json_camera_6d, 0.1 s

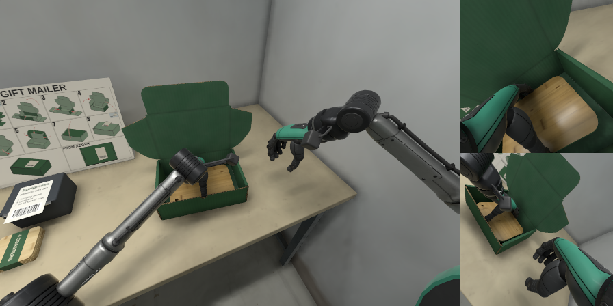R 143 23 495, -1 74 67, -63 -52 57, 41, tips 15 19 124, 21 75 125, 4 74 125, -13 76 122, -27 78 109. L -91 99 593, 4 73 68, 25 66 -71, 96, tips 15 24 117, 21 -116 118, 4 -116 120, -13 -116 117, -28 -106 101. Base. Head -10 38. Camera 504, 1 -74 -68
{"right": {"position": [0.143, 0.023, 0.495], "rotation": [-0.773, 0.422, -0.473, -0.634, -0.523, 0.569], "gripper": 0.041, "thumb": [0.015, 0.019, 0.124], "index": [0.021, 0.075, 0.125], "middle": [0.004, 0.074, 0.125], "ring": [-0.013, 0.076, 0.122], "little": [-0.027, 0.078, 0.109]}, "left": {"position": [-0.091, 0.099, 0.593], "rotation": [0.967, -0.201, 0.154, 0.250, 0.656, -0.713], "gripper": 0.096, "thumb": [0.015, 0.024, 0.117], "index": [0.021, -0.116, 0.118], "middle": [0.004, -0.116, 0.120], "ring": [-0.013, -0.116, 0.117], "little": [-0.028, -0.106, 0.101]}, "base": [0.000, 0.000, 0.000], "head": [-0.173, 0.669]}

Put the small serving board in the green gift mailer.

{"right": {"position": [0.143, 0.023, 0.495], "rotation": [-0.773, 0.423, -0.473, -0.634, -0.523, 0.569], "gripper": 0.041, "thumb": [0.015, 0.019, 0.125], "index": [0.021, 0.074, 0.125], "middle": [0.004, 0.074, 0.125], "ring": [-0.013, 0.075, 0.122], "little": [-0.027, 0.078, 0.109]}, "left": {"position": [-0.091, 0.111, 0.604], "rotation": [0.967, -0.202, 0.154, 0.250, 0.658, -0.711], "gripper": 0.096, "thumb": [0.011, 0.002, 0.123], "index": [0.021, -0.104, 0.123], "middle": [0.004, -0.106, 0.122], "ring": [-0.012, -0.103, 0.121], "little": [-0.028, -0.106, 0.101]}, "base": [0.000, 0.000, 0.000], "head": [-0.175, 0.669]}
